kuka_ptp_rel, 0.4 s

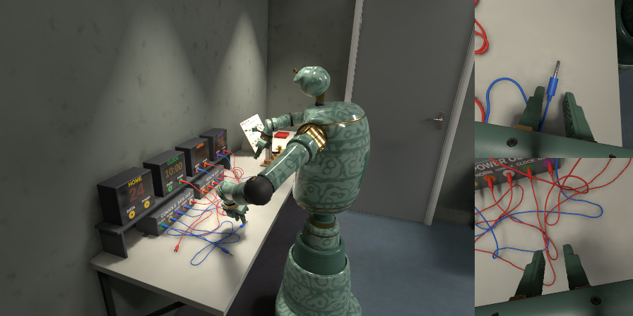R joints 78 47 -81 136 92 -115 122, 411 -167 212, 41 0 -91, 1 -100 0, 26. L joints 52 69 -79 112 106 -64 -50, 340 257 50, -9 -43 -90, -98 21 0, 26. Torso joints 351. Base. Camera -93 1262 753, 38 -86 -34, -92 -40 -2

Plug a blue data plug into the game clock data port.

L: PTP_REL {A1 -1.88, A2 -3.24, A3 -0.64, A4 -3.56, A5 -1.60, A6 1.35, A7 -2.27}
